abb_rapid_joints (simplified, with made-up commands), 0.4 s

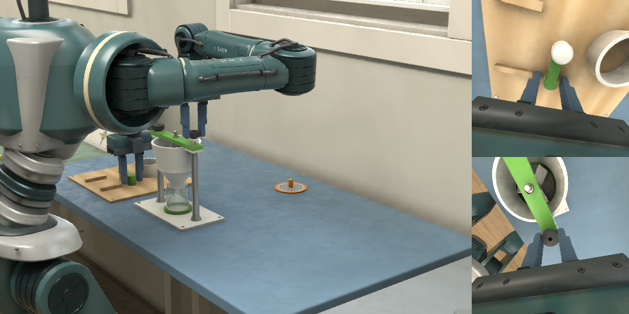R joints 90 32 -84 119 -86 95 -159, 358 -80 216, 0 1 -100, 92 -40 0, 26. L joints 89 46 -117 103 -98 62 -45, 433 223 27, 0 0 -100, 97 -23 0, 33. Torso joints 395. Base. Camera -858 -1261 658, 72 63 -28, 65 -76 -1
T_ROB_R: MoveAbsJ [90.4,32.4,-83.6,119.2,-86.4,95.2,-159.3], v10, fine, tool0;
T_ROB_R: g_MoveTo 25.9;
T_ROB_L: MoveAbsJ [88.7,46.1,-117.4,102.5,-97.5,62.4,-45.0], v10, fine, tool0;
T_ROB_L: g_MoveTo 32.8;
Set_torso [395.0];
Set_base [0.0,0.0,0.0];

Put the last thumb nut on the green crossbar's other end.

T_ROB_R: MoveAbsJ [90.2,32.7,-85.5,119.7,-87.8,93.5,-136.5], v40, fine, tool0;
T_ROB_R: g_MoveTo 0.3;
T_ROB_L: MoveAbsJ [88.8,46.0,-117.6,102.5,-97.5,62.2,-45.0], v10, fine, tool0;
Set_torso [392.7];
Set_base [-0.1,0.0,0.0];
